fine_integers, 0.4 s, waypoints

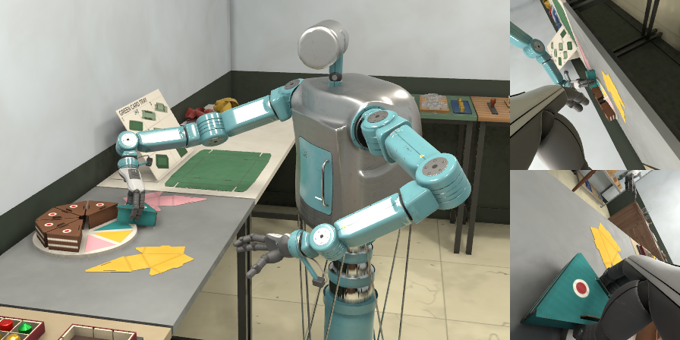R 621 -287 842, 23 5 -97, -9 100 3, 39, tips 15 19 124, 21 75 125, 4 71 125. L 486 292 914, 92 -20 -34, 21 98 0, 96, tips 15 28 114, 21 -121 115, 4 -121 116. Base. Camera 990 1576 1598, -37 -88 -31, -92 39 0
62067,-28710,84193,-1320,29043,615,3907,1505,1915,12409,2094,7546,12542,417,7097,12493,48638,29187,91366,1986,19102,-1416,9600,1513,2760,11385,2139,-12088,11455,413,-12144,11592,0,0,0

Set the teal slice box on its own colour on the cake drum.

62062,-28724,84173,-1316,29044,568,3812,1516,1806,12409,2094,7646,12539,417,7196,12492,48661,29192,91355,1982,19100,-1424,9600,1442,2773,11401,2132,-12103,11447,417,-12103,11599,-8,-1,-1
